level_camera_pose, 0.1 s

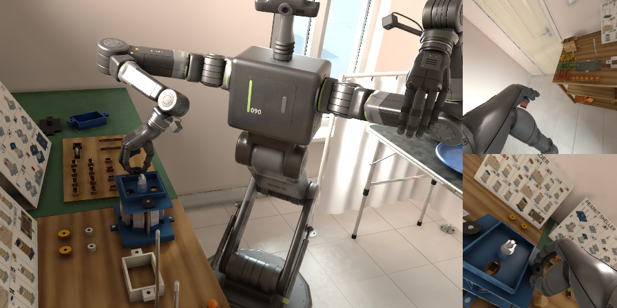R -217 676 1127, -2 100 -1, -93 -2 -36, 21, tips 17 28 124, 24 64 125, 6 63 125, -10 43 56, -22 41 50. L 388 339 839, 0 100 0, 40 0 91, 96, tips 15 12 123, 21 -106 124, 4 -106 125, -13 -107 122, -28 -104 102. Base. Camera 816, 4 47 88, 100 -8 0
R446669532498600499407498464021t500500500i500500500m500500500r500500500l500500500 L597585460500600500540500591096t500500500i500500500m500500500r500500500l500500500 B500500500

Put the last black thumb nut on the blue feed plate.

R446670532498600499407498464006t502520494i498489497m500492496l501500501
